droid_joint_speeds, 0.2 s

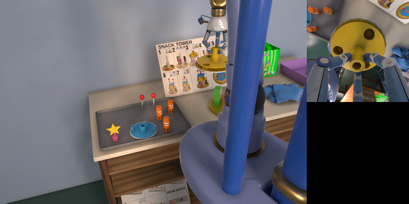R joints 20 14 -14 97 4 70 73, 427 -222 318, 1 1 -100, -32 -95 -1, 26, tips 0 -23 146, 17 11 146, -17 9 146. Torso joints 530. Base. Camera -363 517 711, 76 -39 -52, -50 -86 -7

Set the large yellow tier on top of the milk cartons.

[0.42, 0.21, -0.23, -0.34, 0.12, 0.14, -0.37, 0.93, 0.000, 0.000, 0.000, 0.000, 0.000, 0.000, 0.000, 0.000, 0.000, 0.000, 0.000, 0.000, 0.00]
